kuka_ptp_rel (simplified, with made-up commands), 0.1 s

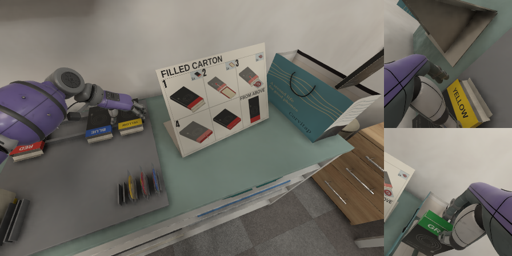R joints 99 107 -50 76 114 -68 -29, 371 -636 358, 22 0 -97, 97 0 22, 9, tips 16 34 124, 24 58 125, 6 58 125, -10 43 56. L joints 95 25 -68 60 95 -62 -71, 634 72 65, 23 0 -97, 0 100 0, 96, tips 15 11 123, 23 -103 125, 6 -105 125, -10 -40 66. Torso joints 412. Base. Head -19 49. Camera 166 -25 488, 62 -21 -76, -32 -95 0

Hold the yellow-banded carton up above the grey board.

R: PTP_REL {A1 -0.34, A2 -0.29, A3 -2.51, A4 0.10, A5 0.50, A6 1.67, A7 -0.77}
R: GRIP(0.0)
R: SET_thumb({thumb_x -0.1, thumb_y -1.2, thumb_z 1.1})
R: SET_middle({middle_x 0.5, middle_y 1.0, middle_z 1.0})
L: PTP_REL {A1 -0.68, A2 -0.17, A3 0.02, A4 -0.22, A5 -0.23, A6 0.52, A7 -0.39}
L: GRIP(95.6)
